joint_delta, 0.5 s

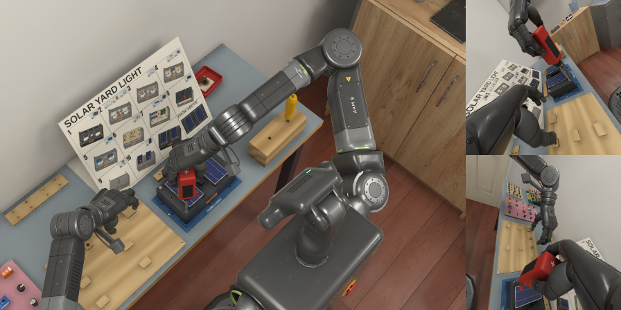R joints 120 37 -105 125 87 -45 39, 369 -7 1064, 0 5 -100, 57 82 4, 35, tips 17 19 124, 24 70 125, 7 70 125, -10 44 56, -22 42 50. L joints 85 59 -84 108 113 -53 -38, 433 150 986, 3 -14 -99, -20 97 -14, 64, tips 15 -8 124, 24 -86 125, 6 -86 125, -10 -40 66, -22 -39 60. Torso joints 299. Base. Camera -116 462 2347, 30 -41 -86, -73 -68 6

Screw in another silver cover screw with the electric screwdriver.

R498500499501496502502485t506548479i496475491m498477489r500500500l501499501 L500500500500500500500500t500500500i500500500m500500500r500500500l500500500 B500500500
